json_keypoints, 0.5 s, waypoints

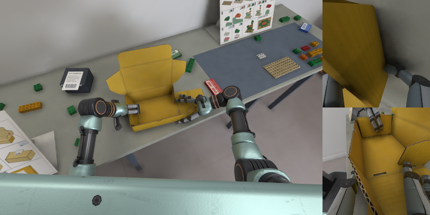R 474 -78 17, -10 86 -50, 99 11 0, 109, tips 0 -41 156, 12 70 150, -12 101 129. L 474 152 19, 41 -39 -83, 1 91 -42, 31, tips 0 25 130, 12 -24 131, -12 -23 131. Base. Head 2 60. Camera 119 2 682, 50 2 -87, 3 -100 0
{"right": {"points": [485.9, -181.3, 76.9, 410.1, -85.0, 17.3, 538.4, -70.8, 17.0], "thumb": [0.0, -40.5, 155.7], "index": [11.5, 70.0, 150.1], "middle": [-11.5, 101.3, 129.2]}, "left": {"points": [425.4, 198.7, 118.2, 474.5, 175.3, 8.3, 474.1, 129.1, 29.7], "thumb": [0.0, 24.5, 129.5], "index": [11.5, -23.8, 131.3], "middle": [-11.5, -23.2, 130.6]}, "base": [0.0, 0.0, 0.000], "head": [0.034, 1.047]}

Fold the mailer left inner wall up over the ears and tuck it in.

{"right": {"points": [486.7, -180.3, 76.5, 420.0, -83.2, 15.6, 532.3, -70.9, 17.0], "thumb": [0.0, -32.1, 155.7], "index": [11.5, 69.8, 150.1], "middle": [-11.5, 101.1, 129.6]}, "left": {"points": [420.7, 205.3, 120.4, 470.0, 175.4, 12.4, 468.8, 132.3, 34.6], "thumb": [0.0, 22.9, 129.2], "index": [11.5, -21.8, 130.2], "middle": [-11.5, -22.8, 131.1]}, "base": [-0.5, 0.5, 0.000]}
